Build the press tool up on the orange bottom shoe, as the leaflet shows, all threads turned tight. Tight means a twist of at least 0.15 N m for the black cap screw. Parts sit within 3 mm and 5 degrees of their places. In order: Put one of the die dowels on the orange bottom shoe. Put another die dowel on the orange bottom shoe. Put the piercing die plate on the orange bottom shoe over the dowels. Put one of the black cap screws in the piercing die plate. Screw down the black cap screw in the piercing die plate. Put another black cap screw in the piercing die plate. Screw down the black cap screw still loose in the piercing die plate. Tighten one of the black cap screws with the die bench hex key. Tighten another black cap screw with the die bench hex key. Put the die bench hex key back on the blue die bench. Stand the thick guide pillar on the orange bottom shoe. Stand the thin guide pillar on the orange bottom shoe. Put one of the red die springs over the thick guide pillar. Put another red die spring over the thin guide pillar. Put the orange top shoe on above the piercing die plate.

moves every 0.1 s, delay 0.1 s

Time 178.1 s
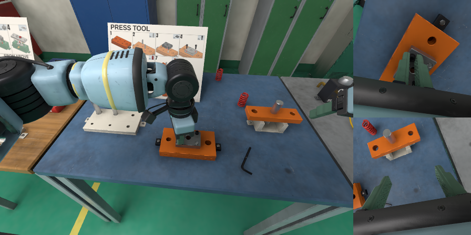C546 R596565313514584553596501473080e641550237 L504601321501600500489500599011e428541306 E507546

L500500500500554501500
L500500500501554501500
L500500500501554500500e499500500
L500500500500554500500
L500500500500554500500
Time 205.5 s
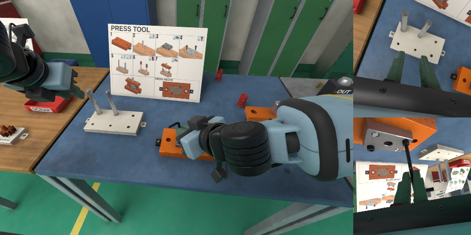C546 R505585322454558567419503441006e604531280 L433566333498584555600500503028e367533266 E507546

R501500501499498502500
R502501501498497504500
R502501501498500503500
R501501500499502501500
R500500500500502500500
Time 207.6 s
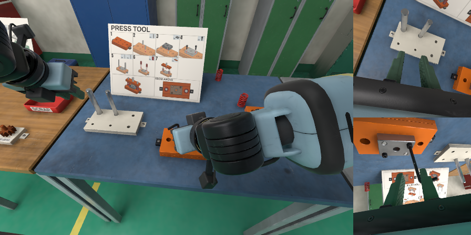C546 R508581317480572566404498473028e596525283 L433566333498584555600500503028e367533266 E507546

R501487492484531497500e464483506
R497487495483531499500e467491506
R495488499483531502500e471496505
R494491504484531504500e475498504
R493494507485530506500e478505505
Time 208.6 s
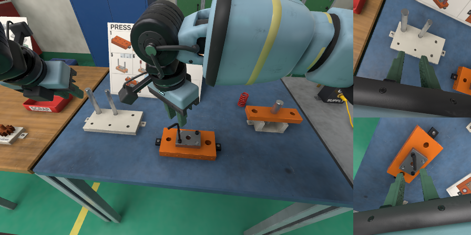C546 R503572319511599510436499577028e569521288 L433565332498584555600500503028e367533266 E507546

R498501503498506503500
hold
hold
R501508499501502500500
R501516498501504501500
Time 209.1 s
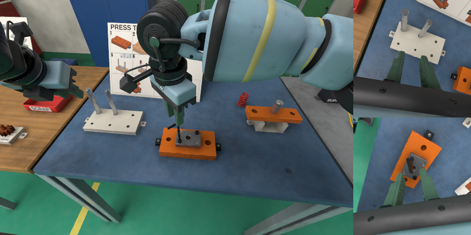C546 R502573320507600506444499583028e569523289 L433565332498584555600500503028e367533266 E507546

R501518498
R501515499
R500509500
hold
hold
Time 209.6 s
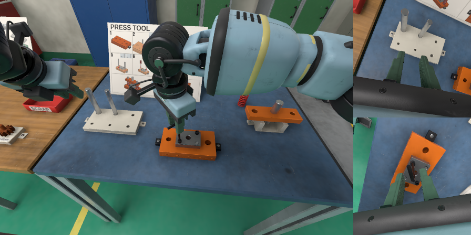C546 R502580320506600506447498585028e570527289 L433565332498584555600500503028e367533266 E507546

R500500500500500500472
hold
hold
hold
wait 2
R501500501499506502500
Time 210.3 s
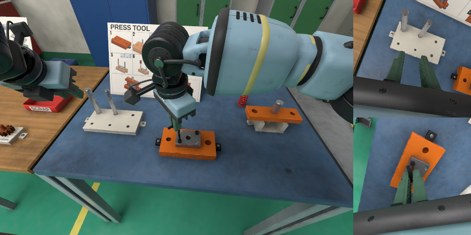C546 R502580320506600506447498585006e570527289 L433565332498584555600500503028e367533266 E507546

R502500502498512503500
R502500502497514503500
R501500502497515503500
R501501502498515503500
R501501502498514503500
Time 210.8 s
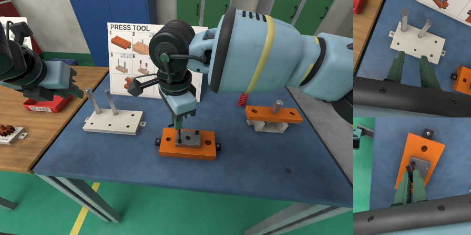C546 R503580321502600502463499593006e572528290 L433565332498584555600500503028e367533266 E507546

R501501501498510502500
hold
hold
R500501500500497499500
R500501500500494499500
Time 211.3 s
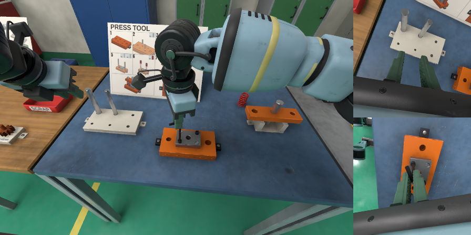C546 R503580321499600500475499597007e574529289 L433565332498584555600500503028e367533266 E507546

R500501500499492500500
R500501499499492500500
R500501499500495500500
hold
hold
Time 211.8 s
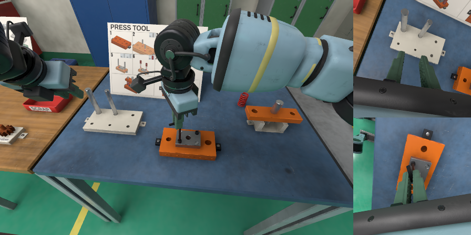C546 R503580321499600500463499593006e573529290 L433565332498584555600500503028e367533266 E507546

R500493500
R503486502499498500500
R514483512500489500500
R527489522501480500500
R530500525500479500500
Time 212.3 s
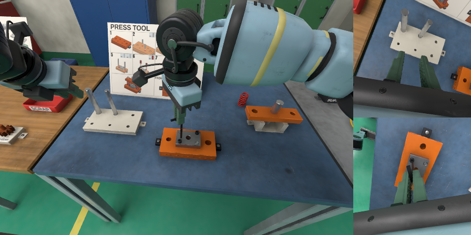C546 R506576323499600500457500590006e575527289 L433564332498584555600500503028e367533266 E507546

R526507521500482499500
R515506512501489499500
hold
R500500500500499500500
hold
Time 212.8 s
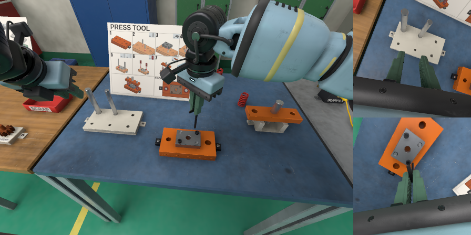C546 R516577332500600501435499576006e580529289 L433565332498584555600500503028e367533266 E507546

hold
R501502497502500498500
R502503493503500497500
R502503492503501496500e503493498
R502504493503501496500
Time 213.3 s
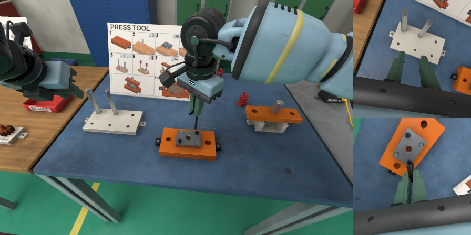C546 R517578330502600503434499576006e580529288 L433565332498584555600500503028e367533266 E507546

R500504495
R500503498
R500502500
R499502499
hold
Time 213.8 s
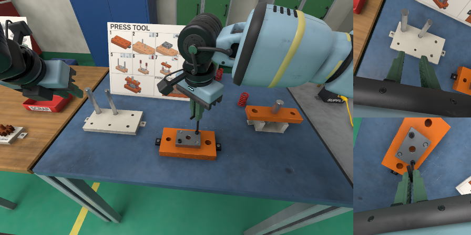C546 R517579328505600505435499576006e581527288 L433564332498584555600500503028e367533266 E507546

hold
R500500501498500502500
R502500502497500503500
R502501501498500503500
hold
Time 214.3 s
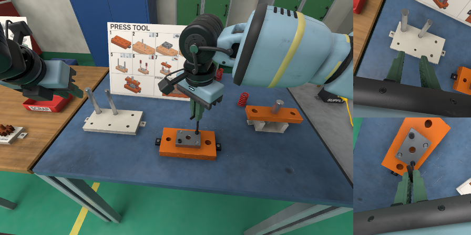C546 R517579328504600503435500576006e581528288 L433564332498584555600500503028e367533266 E507546

R500500500
hold
R500499500499499500500
R501500501498498502500
R502501502497497503500
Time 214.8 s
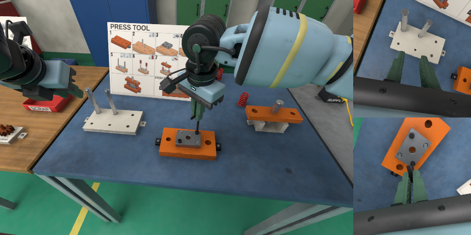C546 R517580328502600503435500576006e582528288 L433564332498584555600500503028e367533266 E507546

R502501502498500503500
R501501501499502501500
R500501500500502500500
hold
hold
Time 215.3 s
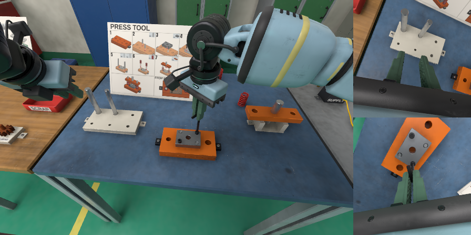C546 R518580329499600500435500576006e583530288 L433564332498584555600500503028e367533266 E507546

hold
R500501500500506500500
R500501500500511500500
R500501501500513499500
R499501501500514499500
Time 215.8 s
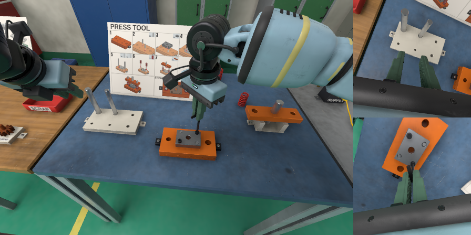C546 R518580329499600500443499582006e583530288 L433564332498584555600500503028e367533266 E507546

R500501501500514500500
R500501500500514500500
R500501500
R500501500499504499500
hold
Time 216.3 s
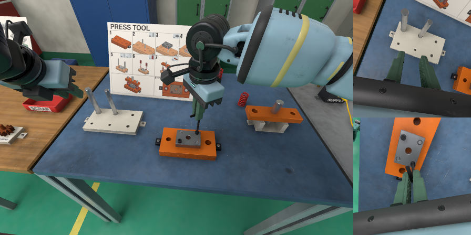C546 R518580329499600501459499591006e583529288 L433564332498584555600500503028e367533266 E507546

hold
R500501500500506500500
R500501500500509500500
R500501501499510500500
R500501501499510500500
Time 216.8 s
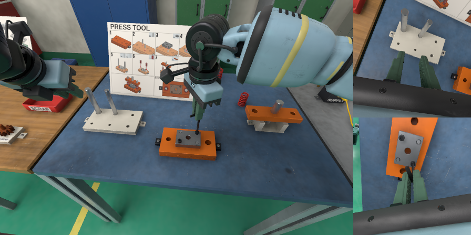C546 R518580330499600501466499594007e583529288 L433564332498584555600500503028e367533266 E507546

R500501501500508500500
hold
hold
R500501500499497499500
R500501500499493499500
